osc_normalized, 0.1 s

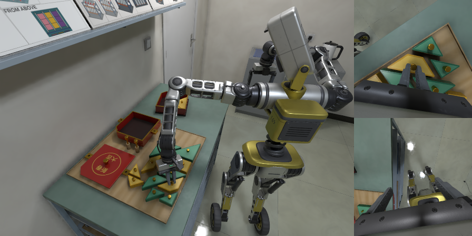R 274 52 1153, 0 0 -100, 0 -100 0, 110. L -235 522 900, -25 -11 -96, -41 91 0, 15. Base. Camera -727 479 1664, 78 4 -62, 6 -100 2

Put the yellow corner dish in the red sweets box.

[0.000, 0.000, 0.000, 0.000, 0.000, 0.000, -1.00, 0.002, -0.001, 0.079, 0.000, 0.000, 0.000, 1.00, 0.000, 0.000, 0.000]
